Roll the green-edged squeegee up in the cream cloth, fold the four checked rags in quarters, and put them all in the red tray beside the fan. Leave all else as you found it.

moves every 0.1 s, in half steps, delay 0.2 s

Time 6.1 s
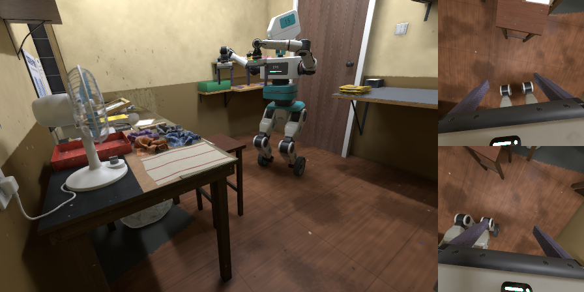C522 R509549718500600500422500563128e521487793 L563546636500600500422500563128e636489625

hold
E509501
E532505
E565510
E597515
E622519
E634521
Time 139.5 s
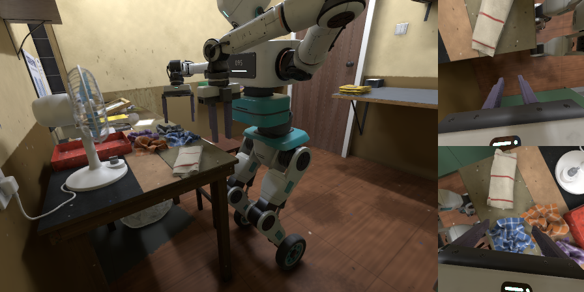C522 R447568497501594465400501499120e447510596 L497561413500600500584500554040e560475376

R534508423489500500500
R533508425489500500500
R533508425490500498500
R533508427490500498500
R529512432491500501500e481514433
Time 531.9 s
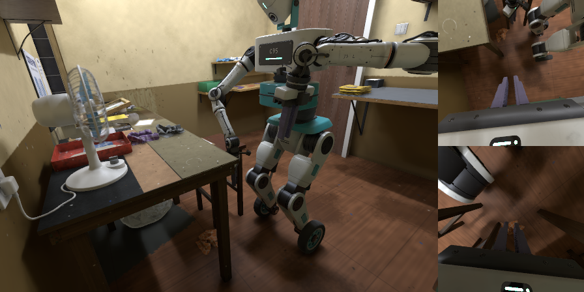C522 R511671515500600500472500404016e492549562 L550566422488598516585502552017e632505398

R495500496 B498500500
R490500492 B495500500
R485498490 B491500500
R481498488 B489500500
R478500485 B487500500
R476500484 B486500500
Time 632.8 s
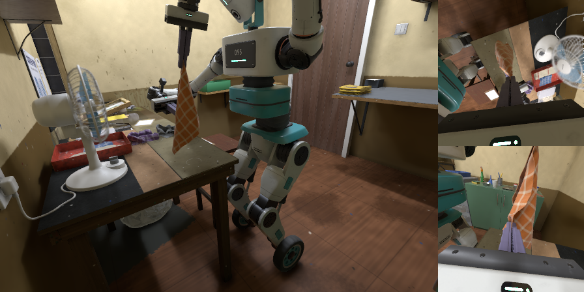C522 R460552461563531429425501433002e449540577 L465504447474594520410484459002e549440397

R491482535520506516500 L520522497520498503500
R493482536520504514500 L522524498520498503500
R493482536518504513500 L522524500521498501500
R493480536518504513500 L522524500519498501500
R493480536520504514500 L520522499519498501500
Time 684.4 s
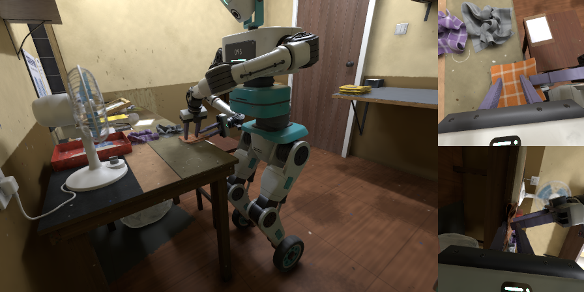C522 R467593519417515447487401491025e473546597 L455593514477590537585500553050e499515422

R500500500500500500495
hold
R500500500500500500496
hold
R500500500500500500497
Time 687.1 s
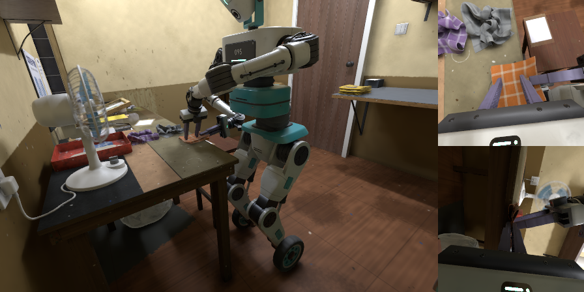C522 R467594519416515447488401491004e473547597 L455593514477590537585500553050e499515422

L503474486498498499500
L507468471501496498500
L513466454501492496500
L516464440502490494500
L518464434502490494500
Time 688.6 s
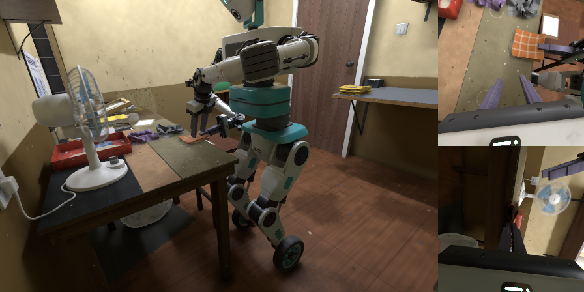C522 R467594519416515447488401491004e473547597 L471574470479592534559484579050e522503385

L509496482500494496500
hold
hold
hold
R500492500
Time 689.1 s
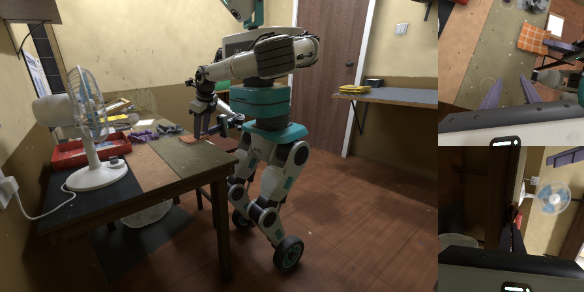C522 R467594519416515447488401491004e473547597 L474573463481592533553481583050e530500379

R500482500
R500472500501498498500
R499464502500494500500
R493460502499492502500
R487458501499488502500
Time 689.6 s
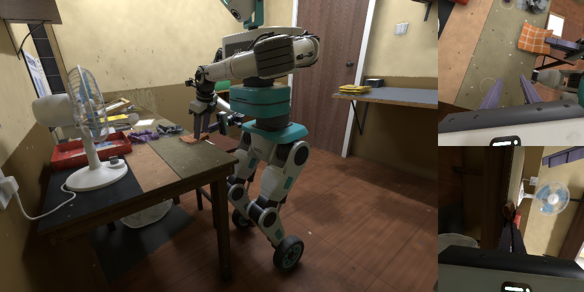C522 R467589519417516446487401491004e473545599 L474573463481592533553481583050e529500380

R472456506497486501500
R459456512497484501500
R455456513497482503500
R455456513499482504500
R453458510499486502500
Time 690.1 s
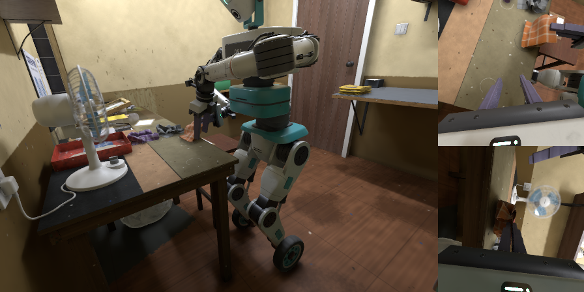C522 R460577521425514436489401491004e467528606 L474573463481592533553481583050e529500380

R450458502499488502500
R448460497497488501500
R446462497500488500500
R444464496500490500500
R440468494501494498500
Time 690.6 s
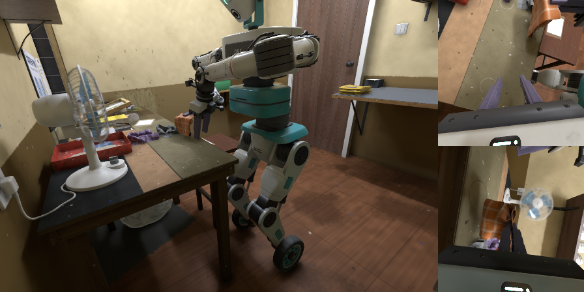C522 R446566522434512426492401491004e466502613 L474573463481592533553481583050e529500380

R433476496503498497500
R427482496505500498500
R422486496505502498500
R423486494504504495500
R423486494504504495500e512496507
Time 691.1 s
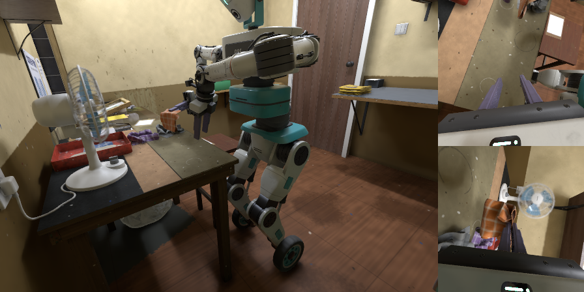C522 R428559520437515424491401488004e471487616 L474573463481592533553481583050e529500380

R424488493506506496500
R423490490506508496500
R422494486507512494500
R422494486507512494500
R422496486507512494500
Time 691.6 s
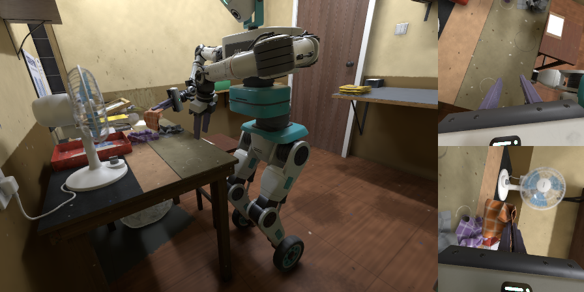C522 R406555518434522428485402484004e472487616 L474573463481592533553481583050e529500380

R422496486507512494500
R423494484507514494500
R425494483507512494500
R426498481507510494500
R426502476504510495500
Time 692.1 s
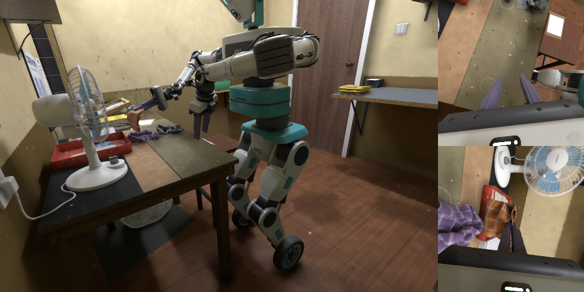C522 R385554514428530437478405480004e466495613 L474573463481592533553481583050e529500380

R428506471503508497500
R430506469503506497500
R430506469504506495500
R430506469504506495500
R429504467503506497500
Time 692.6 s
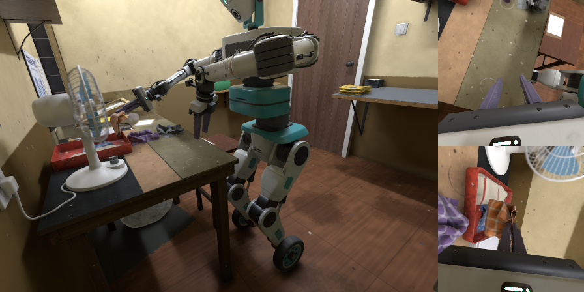C522 R364554506425535443472406479004e456507605 L474573463481592533553481583050e529500380

R428504469503508497500
R430506469504508495500
R430506469504506495500
R432506470504506495500
R442514472509504488500e460474431
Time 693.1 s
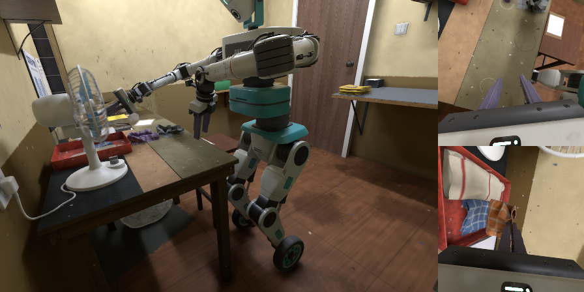C522 R345556497424540449467408478004e444513590 L474573463481592533553481583050e529500380

R454522474513502482500e461460428
R461522479515502478500e466456425
R467526481516502474500
R466524483519502473500
R469524480518502475500
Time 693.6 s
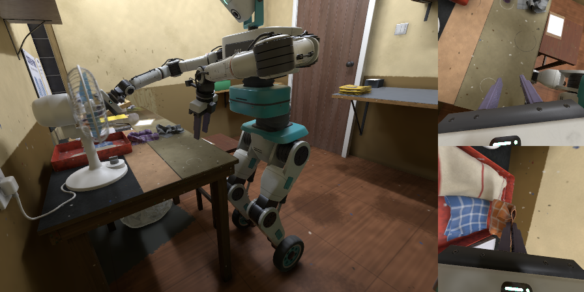C522 R330561490429555455454417470004e433506570 L474573463481592533553481583050e529500380

R477518483512500479500
R485516488508500486500
R493510495505500493500
hold
hold
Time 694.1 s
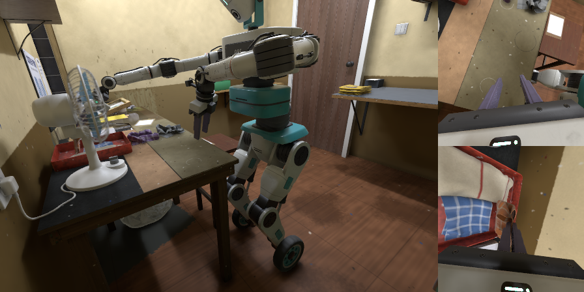C522 R324566485442572463439431461004e430506545 L474573463481592533553481583050e529500380

hold
hold
hold
hold
hold
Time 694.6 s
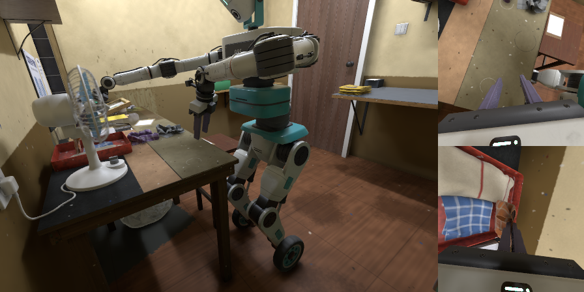C522 R324566485442573463439431461004e430506543 L474573463481592533553481583050e529501380

hold
hold
hold
R500502500
R501514503
R503524503
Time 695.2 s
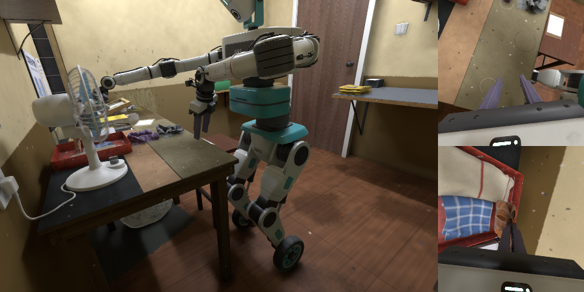C522 R324566485442573463439431461004e430506543 L474573463481592533553481583050e529501380

R503522503
R503514503
R501510503
R503508503
R523506513
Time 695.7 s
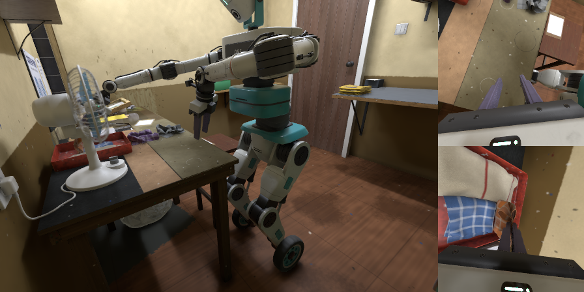C522 R325571486442573463439431461004e430508543 L474573463481592533553481583050e529501380

R543508527e498476589
R553510535
R555512536
R556524534
R558542535
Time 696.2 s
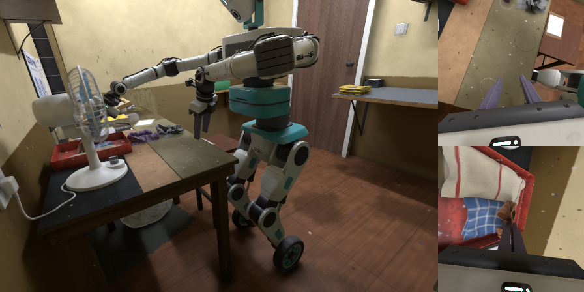C522 R334573492441572463439431461004e431505559 L474573463481592533553481583050e530501380

R544540525
R519518512
hold
R501500498501500498500
hold
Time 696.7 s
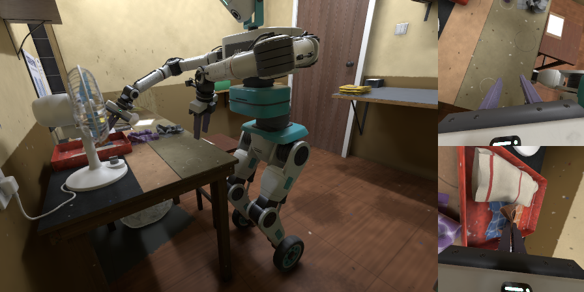C522 R344580499442572463439431461004e434505572 L474573463481592533553481583050e530501380

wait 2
R500502500
R499506502
R501510503499500502500
R503516503499500504500
R504518506496500505500
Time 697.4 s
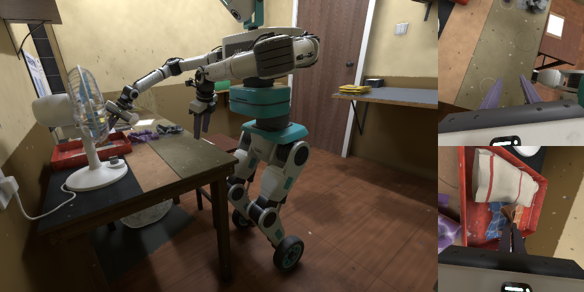C522 R344580498442573463439431461004e434505572 L474573463481592533553481583050e529501380

R502518501
R498516495499500504500
R493512489
R491512490499500502500
R487508489e496502481
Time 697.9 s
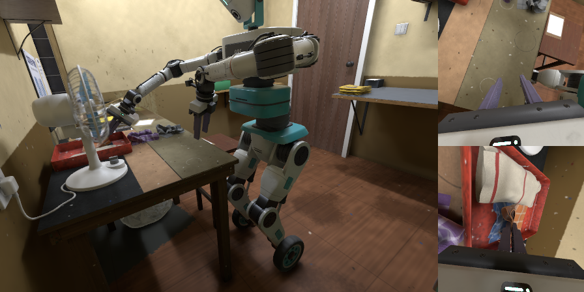C522 R344585499439570462442428462004e434508573 L474573463481592533553481583050e529501380

R488506487e492500476
R488506487e494500476
R487506489499500502500
R488504493
R491504495
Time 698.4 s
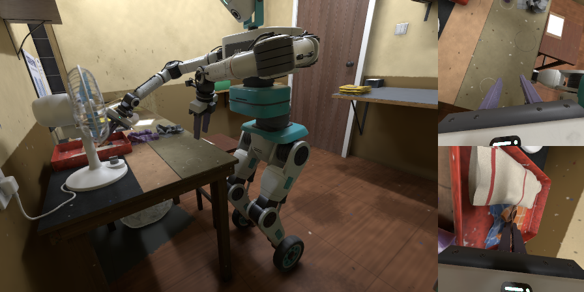C522 R341587495439569461442428462004e433509567 L474573463481592533553481583050e529500380

hold
hold
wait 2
R500500500
hold
hold
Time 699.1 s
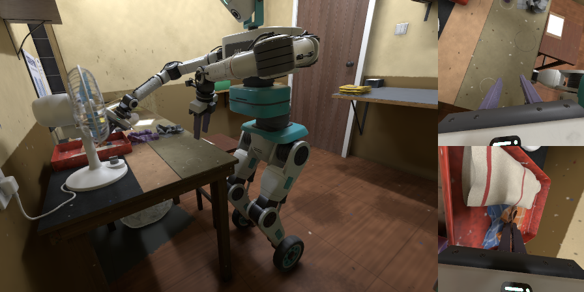C522 R339588494438568461443427463004e432510565 L474573463481592533553481583050e529500380

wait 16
R502500501
R507502505501500496500
R513502511502500494500
R517502513505500493500
R517504513505500493500
R515504512505500493500
R515504512502500494500
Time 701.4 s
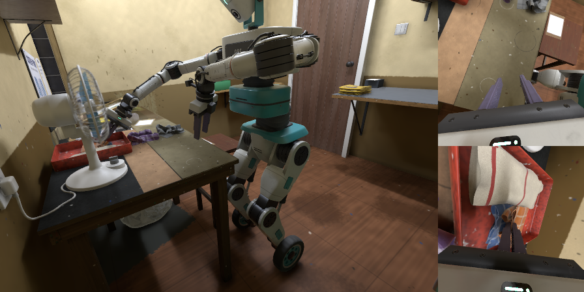C522 R341588496440571462441429461004e433509567 L474573463481592533553481583050e529500380

R510502508501500496500
hold
hold
hold
hold
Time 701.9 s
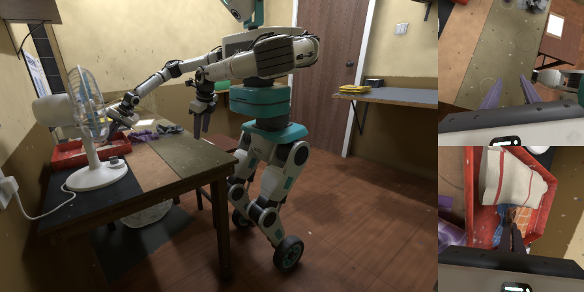C522 R344589498443574464438433460004e433508569 L474573463481592533553481583050e529500380

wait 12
R500500500500500500511
hold
hold
hold
hold
hold
hold
hold
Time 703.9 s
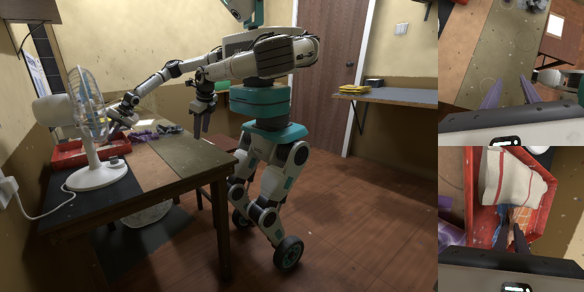C522 R344589498443574464438433460015e433508569 L474573463481592533553481583050e529500380

hold
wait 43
R500500500501500498500
R502498501
R505496504503500497500
R512496509505500493500
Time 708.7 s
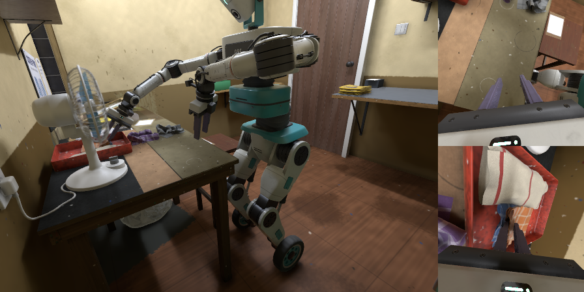C522 R344589498444574464437433460015e433508568 L474573463481592533553481583050e529500380

R515496510505500493500
R519498512505500493500
R520498514505500491500
R520496514505500491500
R521492512505500491500
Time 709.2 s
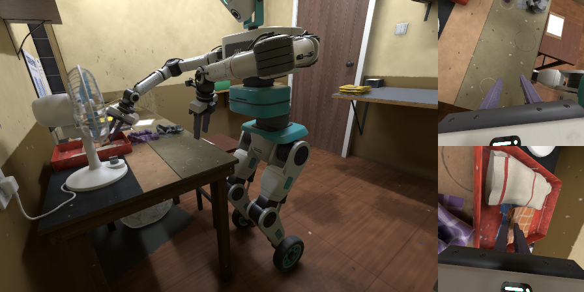C522 R348588501448579467434439457015e433506570 L474573463481592533553481583050e529500380

R520490514505500491500
R521482512505500491500
R522466510505500493500
R524454509504500495500
R527450508505500493500e506468519
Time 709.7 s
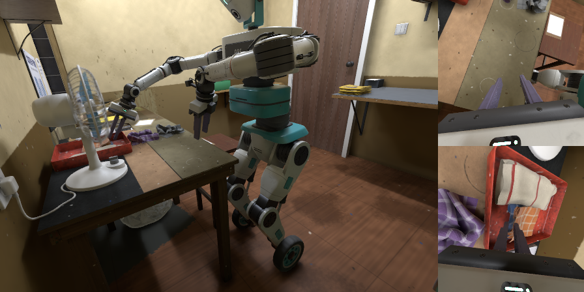C522 R354584504454584471429446454015e434503574 L474573463481592533553481583050e529500380

R528448506505500491500
R530446501506500489500
R526452499506500489500
R519464501505500491500
R511480500
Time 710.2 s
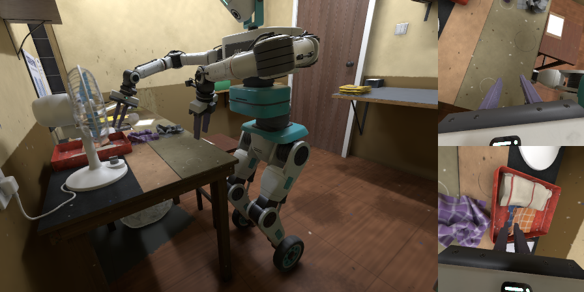C522 R362570506460588475426453452015e436495578 L474573463481592533553481583050e529501380

R504492500501500498500
hold
hold
hold
R515500506503496497500
R531500514508490495500
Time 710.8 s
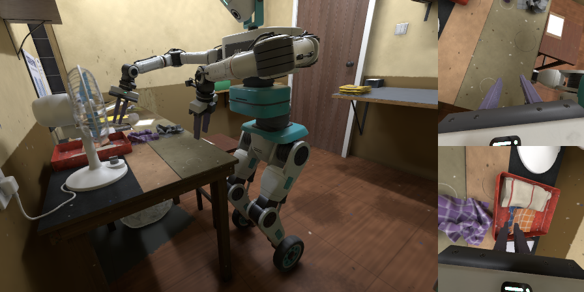C522 R364566506463590477424457451015e436493578 L474573463481592533553481583050e529501380

R545498521512484492500
R558498526515478489500
R564496528517478489500
R564496528517478489500e510490519
R561496530516478487500e512488519
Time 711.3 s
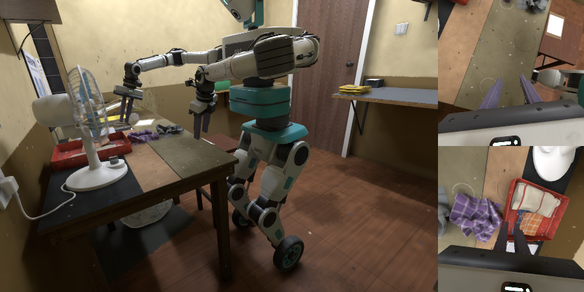C522 R373566510471594481428466439015e438493582 L474573463481592533553481583050e529501380

R561498530516476487500e512492519
R557504526514474490500e512498519
R552508520510474491500
R551514519508474490500
R548514520507472492500
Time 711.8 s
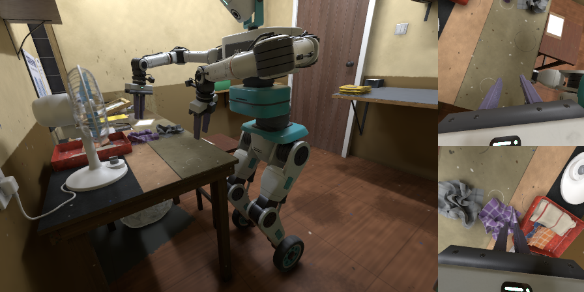C522 R390565518483598490442482421015e441491588 L474573463481592533553481583050e529501380

R548514520508472495500
R549512518509472493500
R549512518507472492500
R549514518507472492500
R548514520507474492500
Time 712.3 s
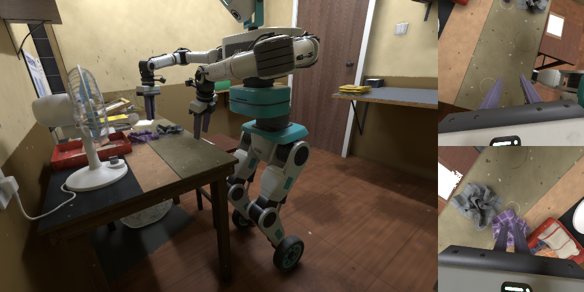C522 R404569523492600495464492407015e444492593 L474573463481592533553481583050e530501380

R544512519507474492500
R535508515507478494500
R526506510503486497500
R513504505501494498500
R504502501501498498500
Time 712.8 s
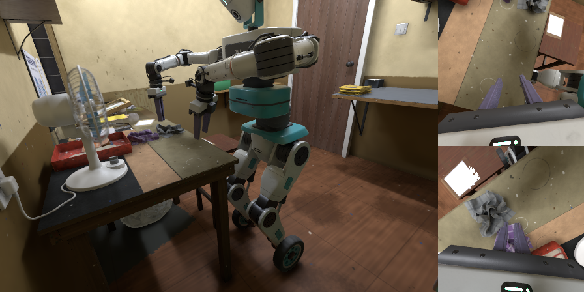C522 R416572528499600500487500401015e446494596 L474573463481592533553481583050e530501380

R500500500
hold
hold
R500510500500500500497 L507500481500498500500
R503522499e499494497 L517500460501496498500
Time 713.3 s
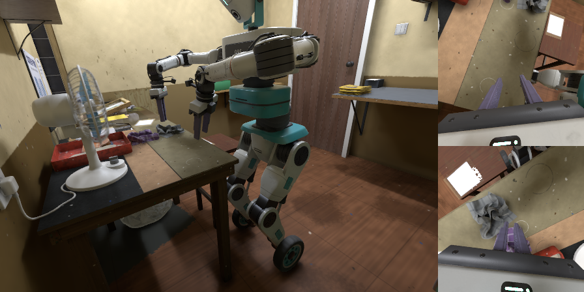C522 R418572528500600501491501400015e447494596 L474573463481592533553481583050e530501380

R503532497e494500493 L528500438501492496500
R501536496500500500497e494508493 L533500425500490496500
R503542497e496506494 L534502421500490496500
R503542497499500502497 L535502419500490494500
R503540497 L533500418500490494500
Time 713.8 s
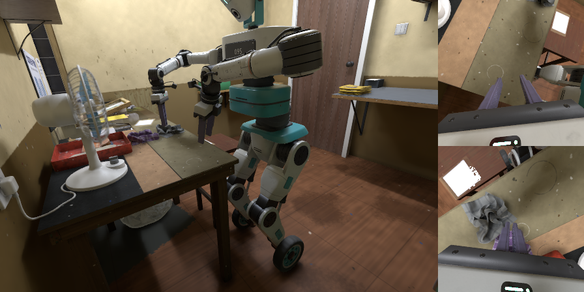C522 R418580528501600501491501400008e446494595 L480573448480593532547480586050e542500373

R504540500 L533498418500490496500
R502532501 L535500419500490496500e574488490
R503524499 L535500419500490496500
R500520500 L535500419498490495500
R500520500 L533500423498492493500
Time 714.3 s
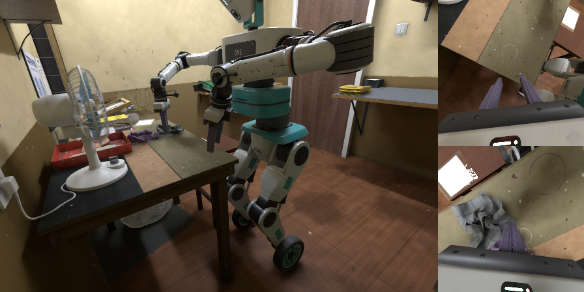C522 R419590528500600501491501400000e444497593 L489573426481593531537478590050e564499368

R500514500 L525500439500494496500
R500510500 L516500457499494497500
L510500478
hold
L498500499500500500500
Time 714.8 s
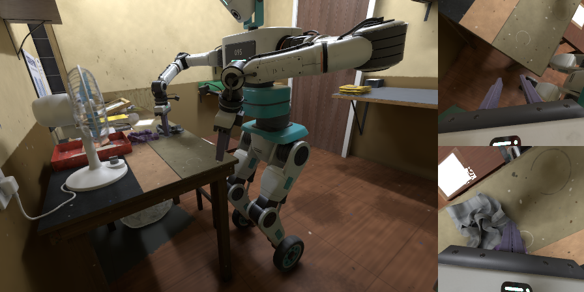C522 R419594528500600500491500400000e444498592 L496573409483594529530477592050e579498368

hold
R500500500
R500502500
R500506500
R500506500
R500506500
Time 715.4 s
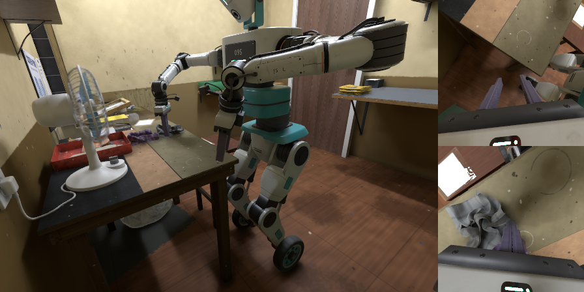C522 R419594528500600500491500400000e443498592 L496573409483594529530477593050e579498368

R500506500
R501504498
R509504488
R520506475
R532506461
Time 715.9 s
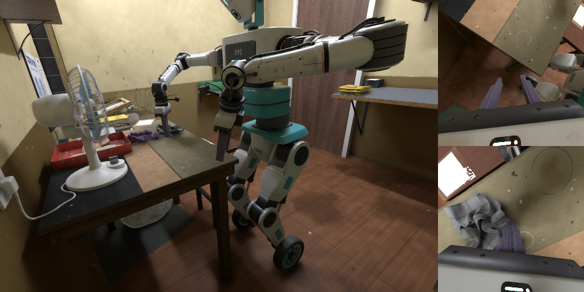C522 R419595527500600500490500400000e443498592 L496573409483594529530477593050e579498368

R541506449
R545506444
R544508446
R543508443
R539508442
